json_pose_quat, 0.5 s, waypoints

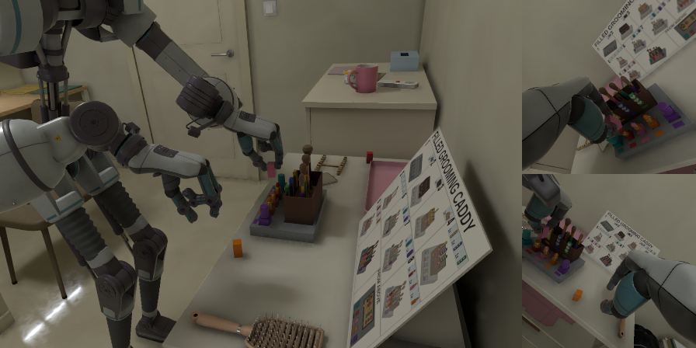R 531 -253 153, 22 3 -98, 96 17 22, 13, tips 22 34 154, 23 82 154, 9 54 93. L 596 16 143, 19 27 -95, -97 -10 -22, 6, tips 22 -39 153, 24 -74 155, 9 -55 79. Base. Camera 864 -794 528, -31 84 -44, 95 31 -7
{"right": {"position": [0.531, -0.253, 0.153], "rotation": [0.073, 0.639, 0.761, 0.084], "gripper": 0.013, "thumb": [0.022, 0.034, 0.154], "index": [0.023, 0.082, 0.154], "middle": [0.009, 0.054, 0.093]}, "left": {"position": [0.596, 0.016, 0.143], "rotation": [0.165, -0.742, 0.649, 0.016], "gripper": 0.006, "thumb": [0.022, -0.039, 0.153], "index": [0.024, -0.074, 0.155], "middle": [0.009, -0.055, 0.079]}, "base": [0.000, 0.000, 0.000]}

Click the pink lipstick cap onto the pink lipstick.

{"right": {"rotation": [0.073, 0.638, 0.761, 0.085], "gripper": 0.014, "thumb": [0.022, 0.034, 0.153], "index": [0.022, 0.083, 0.155], "middle": [0.009, 0.054, 0.092]}, "left": {"position": [0.606, -0.006, 0.124], "rotation": [0.165, -0.732, 0.661, 0.013], "gripper": 0.000, "thumb": [0.024, -0.051, 0.150], "index": [0.026, -0.063, 0.151]}}
